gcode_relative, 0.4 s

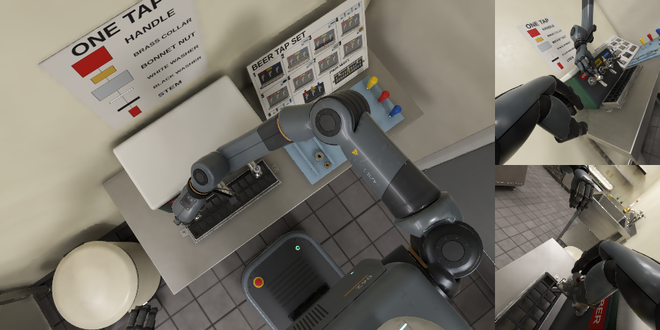R 475 106 985, 0 0 -100, -10 99 0, 23, tips 16 27 123, 25 66 124, 6 66 124, -13 40 61. L 330 370 977, 37 -39 -84, -60 59 -54, 22, tips 17 -27 123, 25 -66 124, 6 -66 125, -14 -66 121. Base. Camera 316 44 2107, 15 -12 -98, -64 -76 0

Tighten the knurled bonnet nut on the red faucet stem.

T1 G91 G1 X1.1 Y0.8 Z0.5 A0.2 B0.4 C-48.1 S7.6
T1 M100 (ring) -0.1 1.1 -2.9
T2 G91 G1 X0.0 Y0.0 Z0.0 A0.0 B0.0 C0.0 S22.2
